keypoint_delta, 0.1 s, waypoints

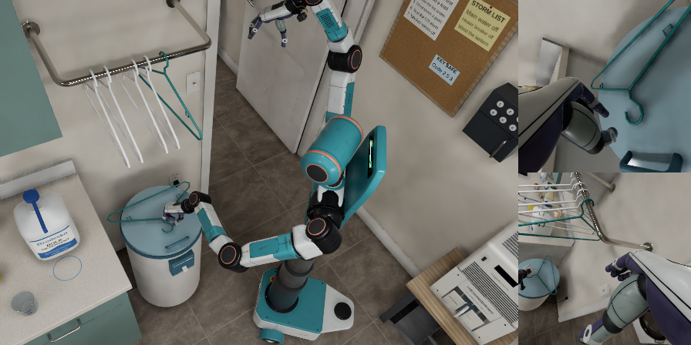R 133 780 1157, 0 100 0, -98 0 20, 93, tips 15 -10 122, 21 103 119, 4 105 123, -13 105 119, -28 101 98. L -176 1590 904, -20 92 -35, 87 0 -50, 6, tips 15 -30 122, 15 -65 123, 6 -36 87, -9 -31 78, -18 -32 70. Camera 2439, 11 79 60, 99 -14 0

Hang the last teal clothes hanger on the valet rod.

R500500499501500501501499500 L501506501495500503503499499t500500500i500500500m500500500r500501499l501500500
